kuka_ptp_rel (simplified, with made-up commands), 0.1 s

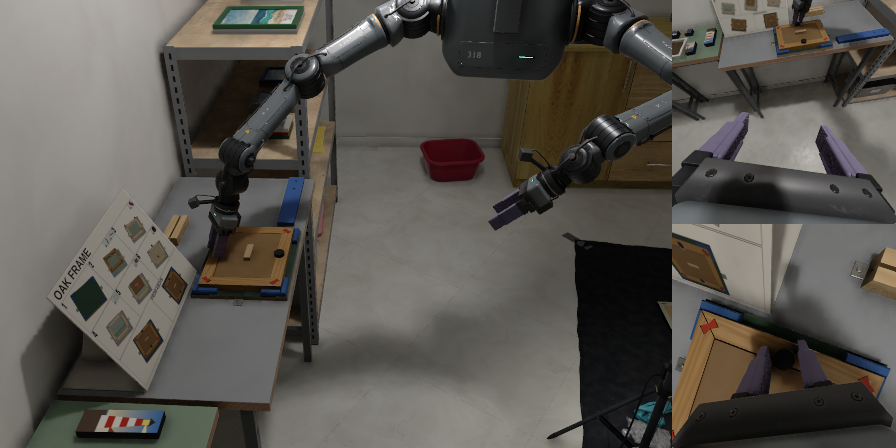R joints 49 57 -79 35 -41 -3 -60, 466 -727 39, 21 -27 -94, -79 -62 0, 38. L joints 77 40 -92 96 -39 13 -136, 522 17 271, 6 -74 -67, -97 11 -22, 94. Torso joints 607. Base. Camera 1772 -75 1061, -81 -19 -56, -21 98 -2

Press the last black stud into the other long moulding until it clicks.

R: PTP_REL {A1 -0.01, A2 0.05, A3 0.02, A4 0.15, A5 -0.02, A6 -0.08, A7 0.06}
